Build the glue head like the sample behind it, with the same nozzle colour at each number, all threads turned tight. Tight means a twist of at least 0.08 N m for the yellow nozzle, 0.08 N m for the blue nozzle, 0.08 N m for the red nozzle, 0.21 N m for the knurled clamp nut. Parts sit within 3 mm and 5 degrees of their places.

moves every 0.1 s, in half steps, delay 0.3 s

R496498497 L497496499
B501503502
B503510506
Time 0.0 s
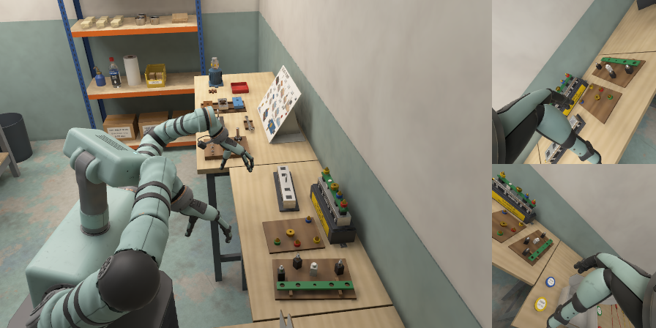C534 R471665422500600500599500487081t513490603i518589604m503590605e448619350 L487685523500600500401500513081t513510603i518411604m503410605e411676563

B505519511
R502498508 B507529517
B509538523
L500502509 B511545528
B512552532
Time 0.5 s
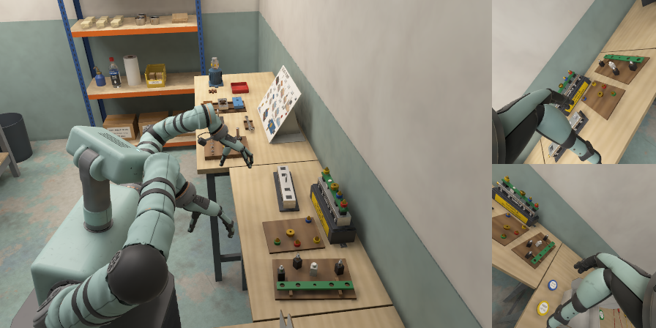C534 R473665428500600501599500489081t513490603i518589604m503590605e452619355 L487684529500600500401500511081t513510603i518411604m503410605e411676567

B513558535
B514562537
B515564539
B515565540
B514564540
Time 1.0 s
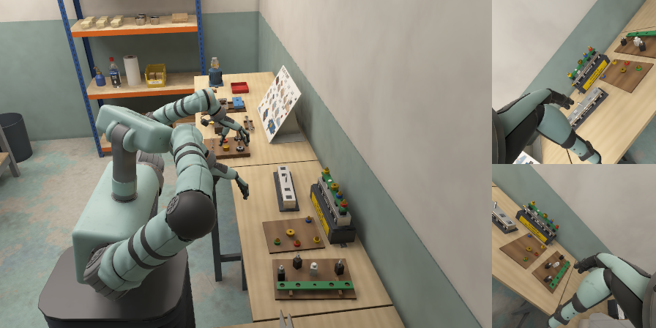C534 R483665466500600500600500501081t513490603i518589604m503590605e468619388 L484684568500600500400500499081t513510603i518411604m503410605e404676594

B514563539
B514560536
B513555533
B511548529
B510541525
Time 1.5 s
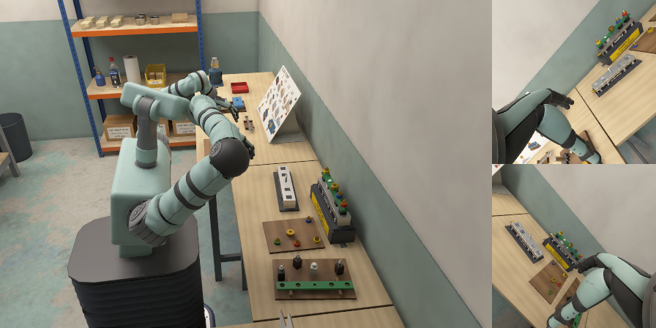C534 R488665516500600500599500516081t513490603i518589604m503590605e485619435 L473685617500600500401500484081t513510603i518411604m503410605e390677629

B508533520
B506524515
B504515509
hold
hold
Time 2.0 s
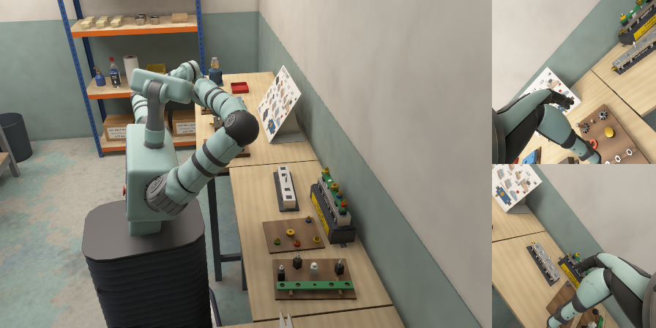C534 R486665548500600500597500526081t513490603i518589604m503590605e493619469 L463685647500600500403500475081t513510603i518411604m503410605e378676653

hold
hold
hold
hold
hold
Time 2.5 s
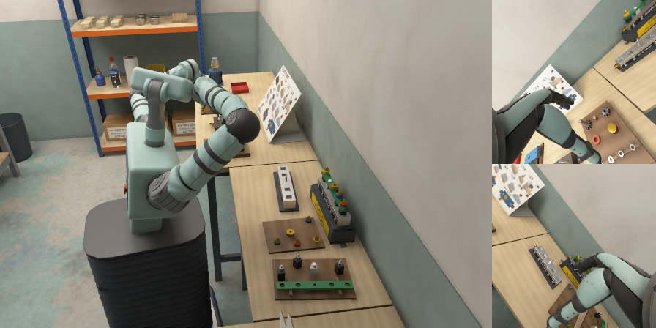C534 R486665550500600500596500527081t513490603i518589604m503590605e493619475 L461684649500600500404500474081t513510603i518411604m503410605e376676657

hold
hold
L498496496
R496500497503502505500
R492506497507504515500e510510493
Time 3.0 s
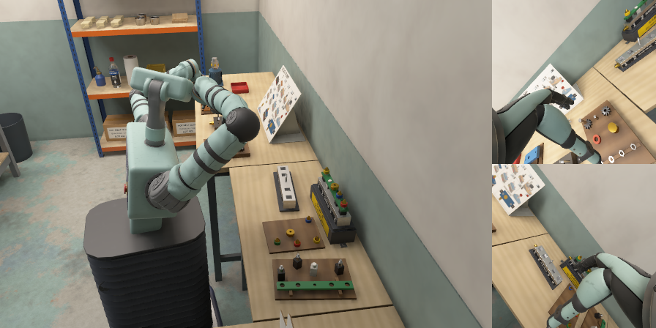C534 R486665551500600500596500526081t513490603i518589604m503590605e493619475 L461685650500600500404500474081t513510603i518411604m503410605e376676657

R489510496509506524500
R486512493514510535500e521524479
R481512491517516545500e522528472
R475510489519520555500e526536466
R470504492524526566500e529544458
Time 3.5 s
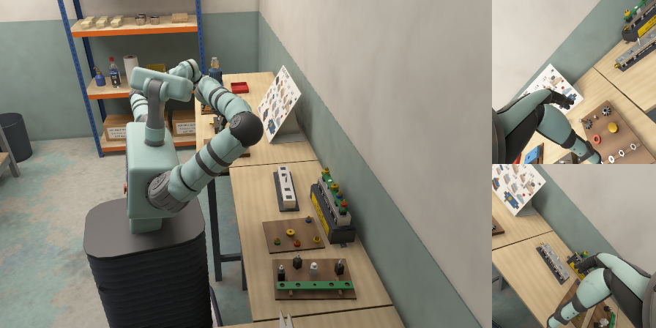C534 R484667551486599506596512523081t513490603i518589604m503590605e496621474 L461685650500600500404500474081t513510603i518411604m503410605e376676657

R469494495527532576500e528550452
R469482495526540585500e527556443
R475464494526548594500e522562439
R488446492524554604500e515564433
R507432492521560616500e508568428
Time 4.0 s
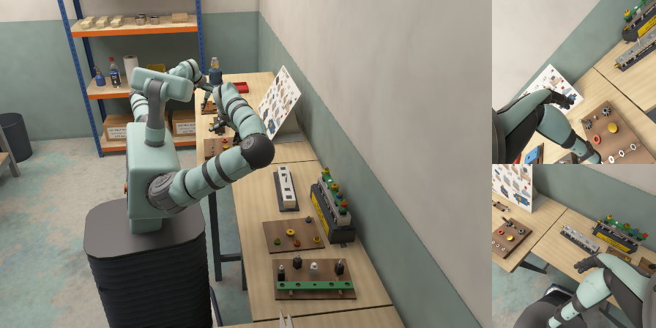C534 R475667550438570535577564509081t513490603i518589604m503590605e503631463 L461685650500600500404500474081t513510603i518411604m503410605e376676657

R530420488518564624500e498566424
R560416481514566630500e489566424
R588418472509568637500e479562422
R617432461508566644500e469556424
R638452447507564649500e461548426
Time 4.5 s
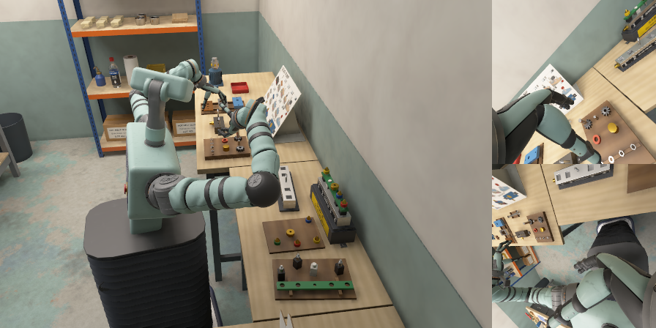C534 R478648550443485581485599507081t513490603i518589604m503590605e505648444 L461685650500600500404500474081t513510603i518411604m503410605e376677657

R654480433506562651500
R659510419509560648500
R657544407511562643500
R647578394511566632500
R629606385507568620500
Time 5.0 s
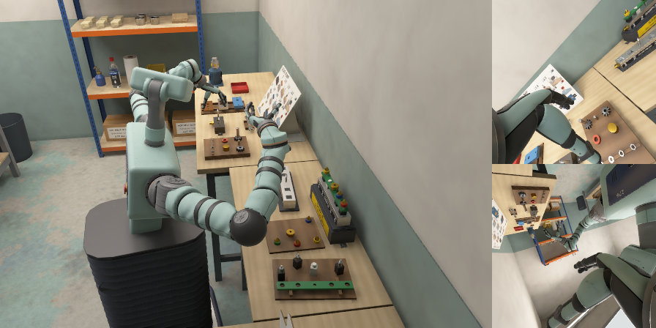C534 R517635537545470584413509549081t513490603i518589604m503590605e496661423 L461685650500600500404500474081t513510603i518411604m503410605e375676657

R602626378503568611500
R569636378499564602500e450490473
R536638382496560595500e455486479
R507630391492554587500e464480488
R483614402491548579500e467476491
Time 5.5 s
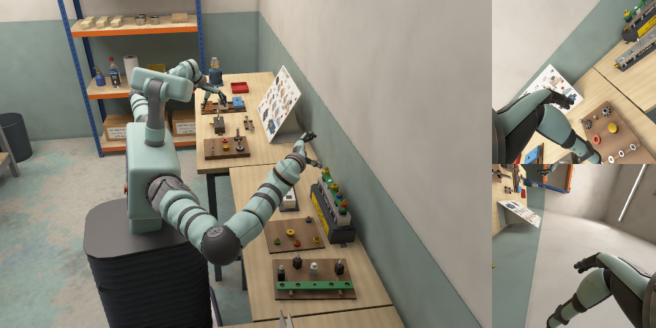C534 R553665505578547541495440580081t513490603i518589604m503590605e479663410 L461684650500600500404500474081t513510603i518411604m503410605e376676657

R465598415489542571500e474476497
R456580430489536562500
R453564442492532554500
R457548454492526545500
R464534466494518534500
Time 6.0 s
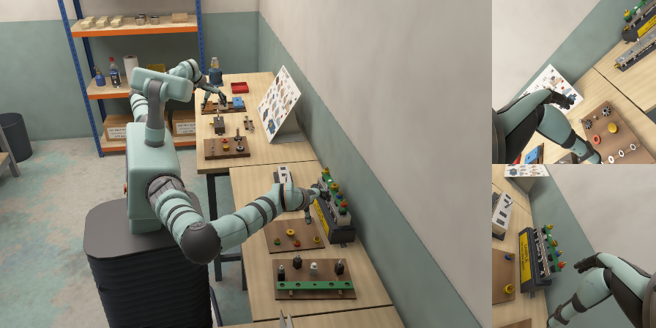C534 R549699478533594509568470567081t513490603i518589604m503590605e469656406 L461685650500600500404500474081t513510603i518411604m503410605e376676657

R474522477495512522500
R482512486497506512500
R491502495498502505500
hold
R499496498500500500500
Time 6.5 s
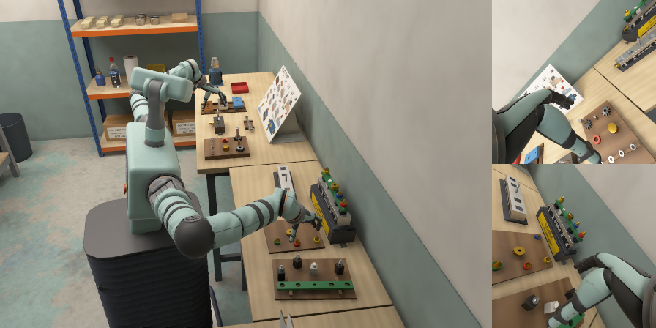C534 R539710468501600500585499553081t513490603i518589604m503590605e465652407 L461685650500600500404500474081t513510603i518411604m503410605e376676657

hold
R497500499t500502501i500498501m500498500
R496516500t500507501i500493501m500492500
R496536500500502500500t500511501i500489501m500488500
R496548500t500513500i500488500m500488500
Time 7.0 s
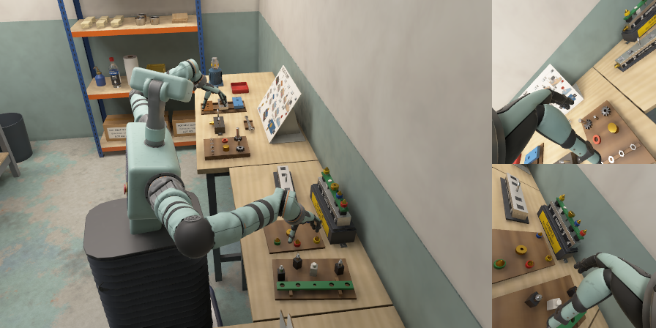C534 R539711468500600500585500553081t513490603i518589604m503590605e465652407 L461685650500600500404500474081t513510603i518411604m503410605e376676657

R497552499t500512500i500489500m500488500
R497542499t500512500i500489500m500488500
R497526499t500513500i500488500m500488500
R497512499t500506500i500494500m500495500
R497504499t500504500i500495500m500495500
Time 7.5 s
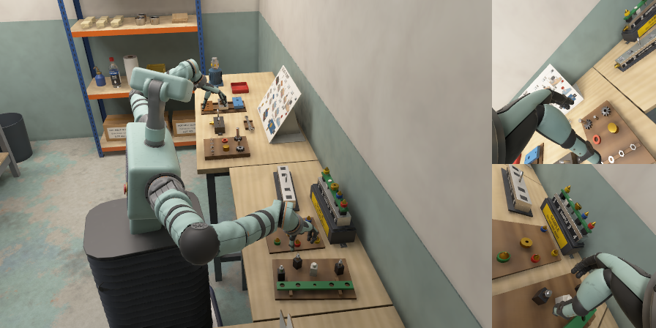C534 R538722468500600500585500552055t513505604i518573605m503573605e468657406 L461685650500600500404500474081t513510603i518411604m503410605e376676657

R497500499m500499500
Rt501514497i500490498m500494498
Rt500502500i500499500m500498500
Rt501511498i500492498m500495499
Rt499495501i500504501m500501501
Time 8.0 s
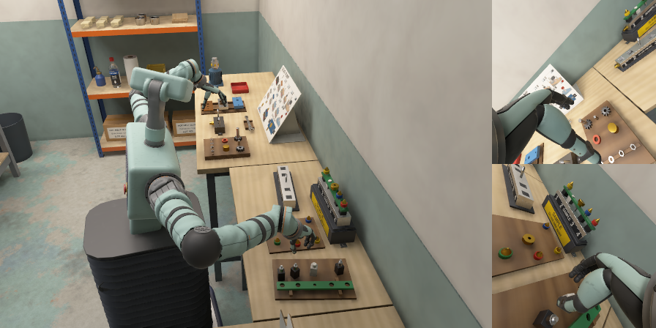C534 R538725468500600500585500552036t513515605i518563605m504564605e469659406 L461685650500600500404500474081t513510603i518411604m503410605e376676657

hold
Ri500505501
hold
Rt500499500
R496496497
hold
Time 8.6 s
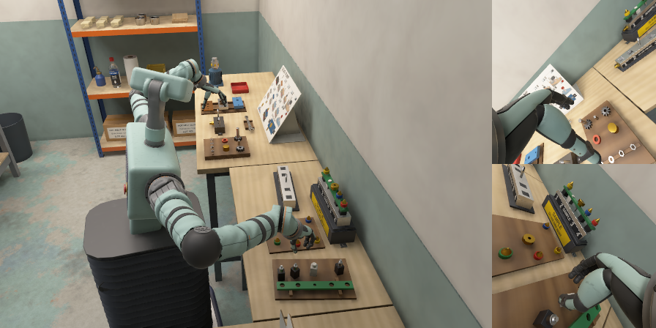C534 R538725468500600500585500552033t512517604i518562605m503562605e469659406 L461685650500600500404500474081t513510603i518411604m503410605e376676657

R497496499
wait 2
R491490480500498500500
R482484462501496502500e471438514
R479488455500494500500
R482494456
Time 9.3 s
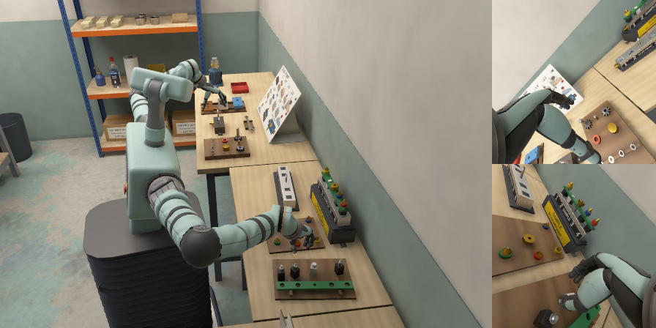C534 R538725468500600500585500552033t512517604i518562605m503562605e468658406 L461685650500600500404500474081t513510603i518411604m503410605e376676657

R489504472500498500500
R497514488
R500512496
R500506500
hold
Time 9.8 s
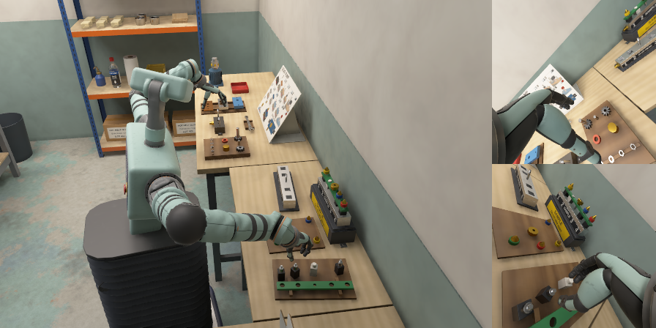C534 R534724458500600500583500555033t512517604i518562605m503562605e462645409 L461685650500600500404500474081t513510603i518411604m503410605e376677657

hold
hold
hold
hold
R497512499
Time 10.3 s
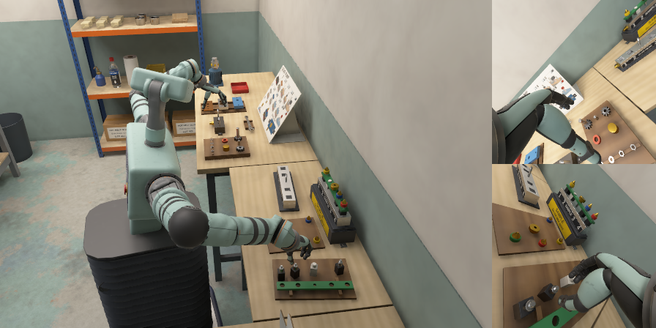C534 R534726457499600500583501556033t512517604i518562605m503562605e462646409 L461684650500600500404500474081t513510603i518411604m503410605e376677657

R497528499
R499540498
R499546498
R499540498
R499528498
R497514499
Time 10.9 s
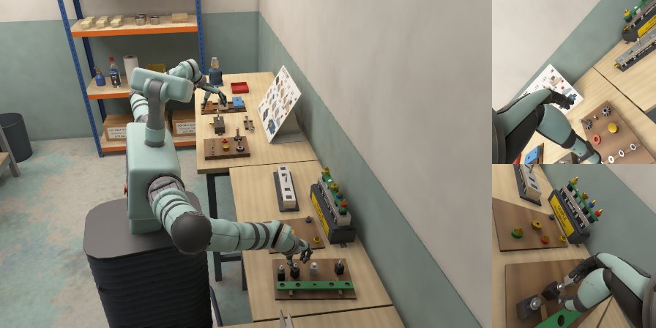C534 R534732458499600500583501556033t512517604i518562605m503562605e464651407 L461685650500600500404500474081t513510603i518411604m503410605e376677657

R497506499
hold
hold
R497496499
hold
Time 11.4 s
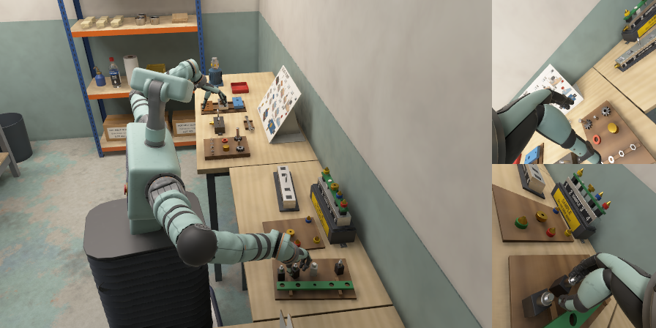C534 R534739457499600500583501555033t512517604i518562605m503562605e466657405 L461684650500600500404500474081t513510603i518411604m503410605e376677657

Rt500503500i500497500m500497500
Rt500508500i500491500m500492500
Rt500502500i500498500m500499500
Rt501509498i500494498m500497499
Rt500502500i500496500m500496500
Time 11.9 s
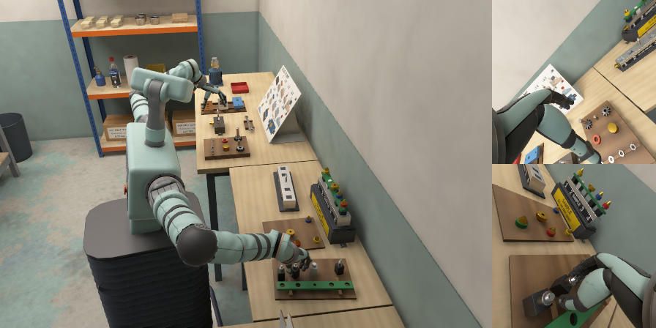C534 R534739457499600500583501555030t513518604i518561605m504561605e466657405 L461684650500600500404500474081t513510603i518411604m503410605e376677657

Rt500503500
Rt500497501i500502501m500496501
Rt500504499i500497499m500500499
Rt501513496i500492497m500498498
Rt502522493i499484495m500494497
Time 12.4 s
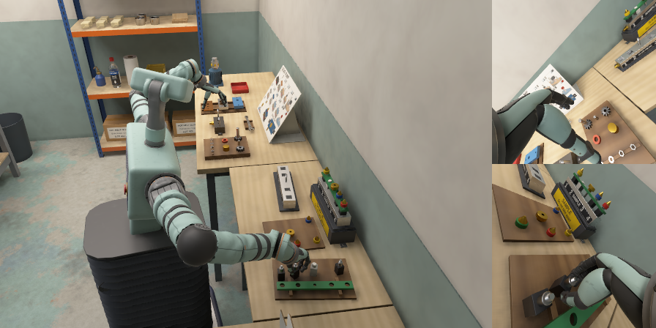C534 R534739457499600500583501555019t513523604i518555606m504554605e466657405 L461684650500600500404500474081t513510603i518411604m503410605e376677657

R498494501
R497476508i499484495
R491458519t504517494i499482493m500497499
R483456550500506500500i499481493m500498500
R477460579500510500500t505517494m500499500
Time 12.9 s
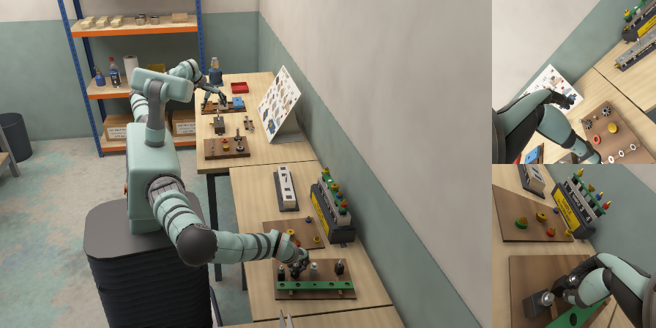C534 R534739458499600500583501556012t511528603i518556606m504549603e466657406 L461684650500600500404500474081t513510603i518411604m503410605e376677657

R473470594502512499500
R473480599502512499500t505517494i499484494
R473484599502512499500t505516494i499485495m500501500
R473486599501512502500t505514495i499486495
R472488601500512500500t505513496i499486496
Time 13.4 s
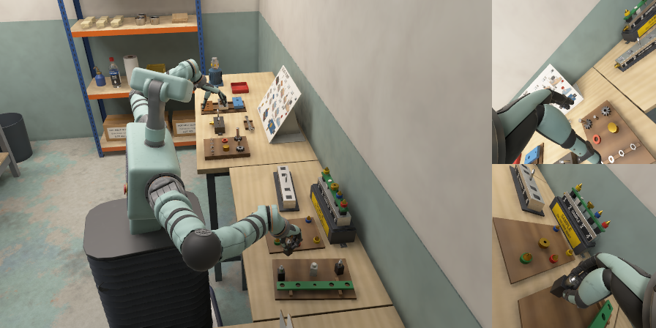C534 R529729476500600500587500549011t511527604i518555606m503547603e469661405 L461685650500600500404500474081t513510603i518411604m503410605e376677657

R470488602500512500500i499485495
R472488601500512500500t505514495i498484494
R478488601500510500500
R486486602500510500500i498484495
R490486602500512500500t504516494i500483494m500499500
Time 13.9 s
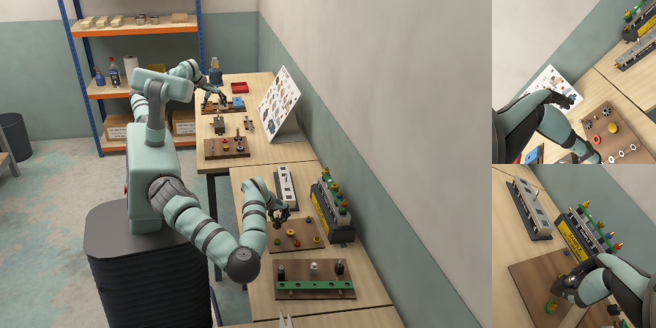C534 R522726504499600500592500539012t512527604i519556606m503548603e492688418 L462685650500600500404500474081t513510603i518411604m503410605e376677657

R499488602502512499500t503518494
R508488602502512499500i500481494m500498500
R513488600502512499500e525494616
R520488599502512499500t503516495i498483495e514496610
R526488598503512501500t504514495i497485495m500501500e505496606
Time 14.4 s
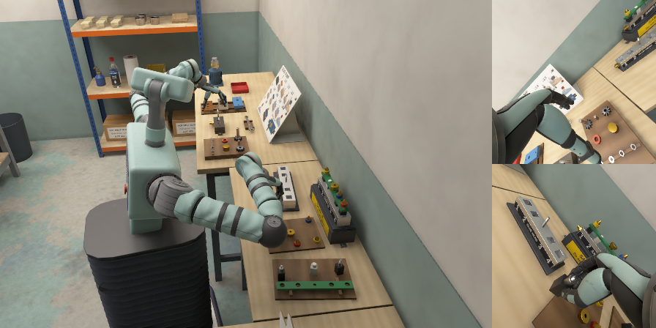C534 R520724533500600500596500529012t513527604i519556606m503547603e512691450 L461685650500600500404500473081t513510603i518411604m503410605e376677657

R530488597503512501500t504510497i498487496m500502501e497496603
R531488596502512499500t504507498i499489497m500503501e490496602
R531488596502512499500t503506498i499490497m500503501e483496601
R529488595504512498500t502506499
R530488597504512498500t502508498i499490497
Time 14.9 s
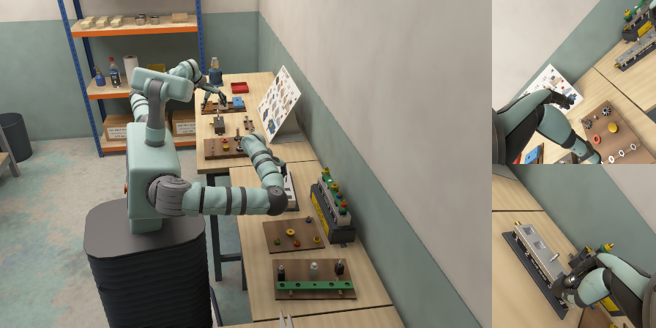C534 R527721562499600499598501518012t513527604i518555606m503547603e516688481 L461685650500600500404500473081t513510603i518411604m503410605e376676657

R531492596504512500500t502512497i500488496m500499500
R530500592504512500500t502515495i500487496m500498499
R525512572504508498500t502515495
R517522545504506498500e455490560
R511524519t502513496m500499500e475494532
